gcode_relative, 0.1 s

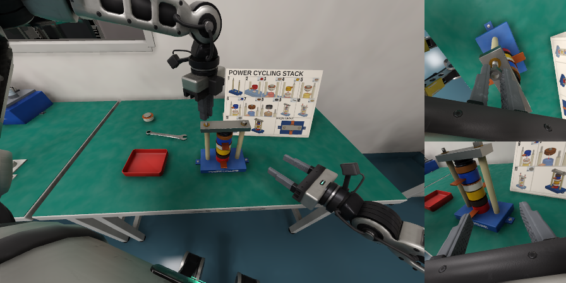R 413 -97 134, 57 80 -18, 82 -58 0, 68. L 449 148 245, 0 0 -100, 94 -34 0, 16. Base. Head 17 46. Camera 117 24 491, 66 21 -72, 30 -95 0

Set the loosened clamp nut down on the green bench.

T2 G91 G1 X-6.7 Y-1.9 Z7.3 A0.0 B0.0 C-3.9 S0.2
